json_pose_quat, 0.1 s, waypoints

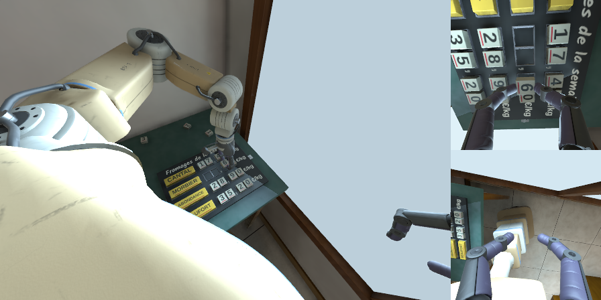R 293 -181 1134, 0 0 -100, -18 -98 0, 40, tips 0 -29 146, 0 28 147. L 333 266 911, 0 -1 -100, 32 95 -1, 25, tips 0 21 145, 0 -21 146. Base. Head 40 52. Camera 75 49 1431, 47 39 -79, 64 -77 0
{"right": {"position": [0.293, -0.181, 1.134], "rotation": [0.000, 0.996, -0.089, 0.002], "gripper": 0.040, "thumb": [0.000, -0.029, 0.146], "index": [0.000, 0.028, 0.147]}, "left": {"position": [0.333, 0.266, 0.911], "rotation": [0.002, 0.161, 0.987, -0.005], "gripper": 0.025, "thumb": [0.000, 0.021, 0.145], "index": [0.000, -0.021, 0.146]}, "base": [0.000, 0.000, 0.000], "head": [0.697, 0.912]}

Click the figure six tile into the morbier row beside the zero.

{"right": {"position": [0.293, -0.180, 1.134], "rotation": [0.001, 0.996, -0.089, 0.003]}, "left": {"position": [0.332, 0.266, 0.907], "gripper": 0.011, "thumb": [0.000, -0.012, 0.128], "index": [0.000, 0.024, 0.118]}, "head": [0.693, 0.912]}
